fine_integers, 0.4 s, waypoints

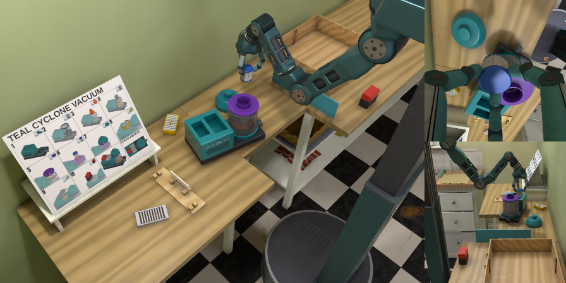R 540 4 1119, 1 0 -100, -95 30 -1, 42, tips 0 -30 152, 25 14 152, -25 14 152. Base. Camera -229 982 2096, 46 -47 -75, -71 -70 0
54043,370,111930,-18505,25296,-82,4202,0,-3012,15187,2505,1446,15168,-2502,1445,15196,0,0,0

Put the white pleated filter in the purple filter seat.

48211,8361,111746,-20647,23636,-64,2735,0,-1428,14614,592,397,14310,-475,287,14243,-6,0,2
